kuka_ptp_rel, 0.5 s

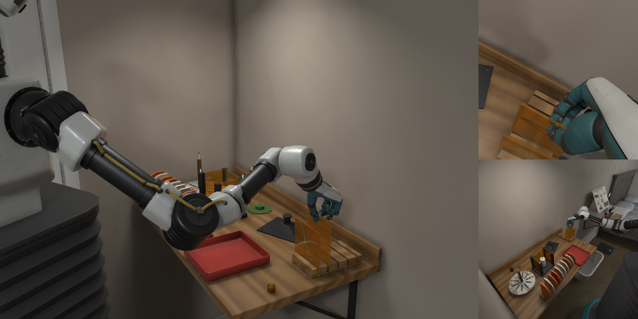R joints 19 48 84 37 -67 31, 517 -552 153, 9 15 -98, 85 -53 0, 0, tips 15 41 123, 21 55 123, 3 55 121, -10 40 66, -22 39 60. Torso joints 387. Base. Camera -528 -952 666, 81 50 -30, 53 -85 -1

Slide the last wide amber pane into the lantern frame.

PTP_REL {A1 7.34, A2 5.34, A3 5.34, A4 4.55, A5 -11.47, A6 1.80}
